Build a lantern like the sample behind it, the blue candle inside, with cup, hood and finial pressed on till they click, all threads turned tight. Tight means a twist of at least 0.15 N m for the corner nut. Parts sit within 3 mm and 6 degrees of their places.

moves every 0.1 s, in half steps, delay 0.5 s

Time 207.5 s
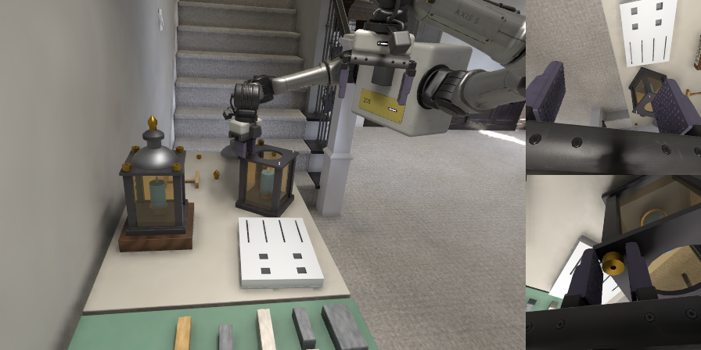C526 R492605500500600500546500589028e499569581 L551535406500600500403500525094e628517399

R500500500500386500500
R500500500500386500500
R502500501500386500500
R500498500500386500500
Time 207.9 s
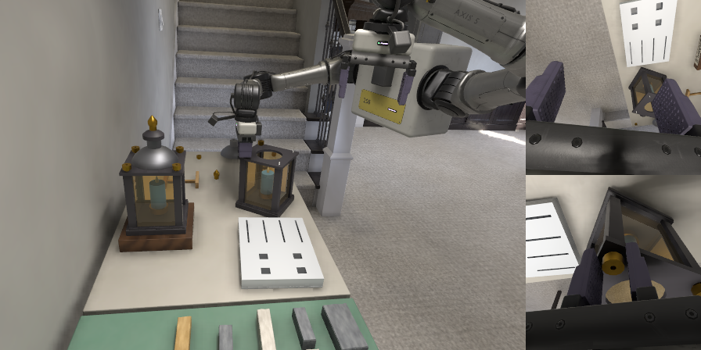C526 R492605500500600500463500593028e498566582 L551535406500600500403500525094e628517399

R498500499500386500500e497484501
R500500500500384500500
R500500500500384500500
R500500500500386500500
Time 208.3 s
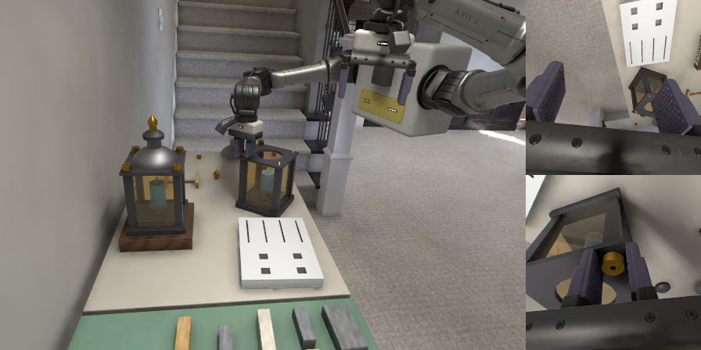C526 R492605500500600500406500534028e498563582 L551535406500600500403500525094e628517399

R500500500500386500500
R500500500500386500500e497486501
R500500500500386500500
R499500502500386500500
